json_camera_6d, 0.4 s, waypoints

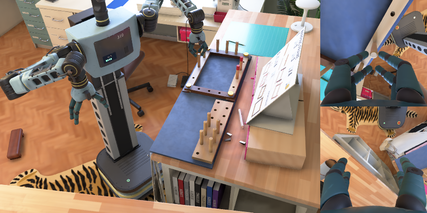R -274 16 1232, 8 72 69, 78 -47 40, 112, tips 19 -66 131, 19 66 131, -19 66 131, -19 -66 131. L 210 -299 1765, 13 72 68, -98 18 -1, 20, tips 19 18 130, 19 -18 131, -19 -10 128, -19 11 128. Base. Camera 2049, -9 -72 -69
{"right": {"position": [-0.274, 0.016, 1.232], "rotation": [-0.615, -0.504, 0.606, 0.784, -0.474, 0.402], "gripper": 0.112, "thumb": [0.019, -0.066, 0.131], "index": [0.019, 0.066, 0.131], "middle": [-0.019, 0.066, 0.131], "ring": [-0.019, -0.066, 0.131]}, "left": {"position": [0.210, -0.299, 1.765], "rotation": [0.124, 0.672, -0.730, -0.984, 0.177, -0.005], "gripper": 0.020, "thumb": [0.019, 0.018, 0.130], "index": [0.019, -0.018, 0.131], "middle": [-0.019, -0.010, 0.128], "ring": [-0.019, 0.011, 0.128]}, "base": [0.000, 0.000, 0.000]}

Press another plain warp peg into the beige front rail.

{"right": {"position": [-0.274, 0.016, 1.231], "rotation": [-0.616, -0.503, 0.607, 0.783, -0.475, 0.402], "gripper": 0.112, "thumb": [0.019, -0.066, 0.131], "index": [0.019, 0.066, 0.131], "middle": [-0.019, 0.066, 0.131], "ring": [-0.019, -0.066, 0.131]}, "left": {"position": [0.208, -0.314, 1.749], "rotation": [0.124, 0.672, -0.730, -0.984, 0.177, -0.005], "gripper": 0.024, "thumb": [0.019, 0.020, 0.131], "index": [0.019, -0.020, 0.131], "middle": [-0.019, -0.019, 0.130], "ring": [-0.019, 0.019, 0.130]}, "base": [0.000, 0.000, 0.001]}
